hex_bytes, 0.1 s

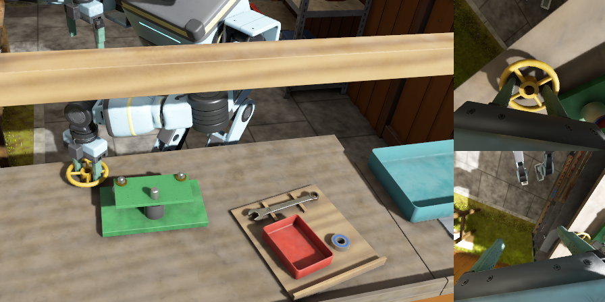R -335 725 1349, 0 100 0, 78 0 -63, 110. L -284 955 1040, -1 100 0, 85 1 -53, 56. Base. Camera 1848, 6 63 77, 100 -10 0

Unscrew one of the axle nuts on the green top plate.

80080080080080080000080280779F8008008007E4800800800
